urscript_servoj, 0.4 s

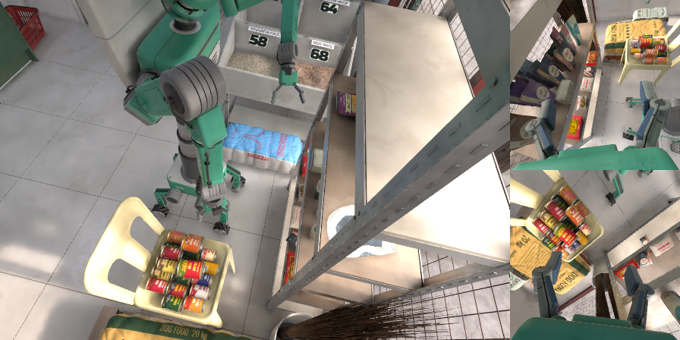R joints 142 20 -24 136 24 -3 -5, 287 -444 913, -1 2 -100, 77 64 0, 94. L joints 113 46 51 128 61 13 32, 439 91 1018, 28 -73 -62, -94 -35 0, 116. Torso joints 368. Base. Camera 451 -815 1844, -6 54 -84, 96 26 9
servoj([2.4720, 0.3478, -0.4178, 2.3738, 0.4272, -0.0437, -0.0849]) # right
rq_move(48) # right
servoj([1.9732, 0.8054, 0.8878, 2.2394, 1.0723, 0.2293, 0.5542]) # left
rq_move(0) # left
set_torso([0.368])
set_base([0.000, 0.000, 0.0000])

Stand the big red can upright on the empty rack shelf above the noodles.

servoj([2.3842, 0.5011, -0.4282, 2.3094, 0.5264, 0.0367, 0.0196]) # right
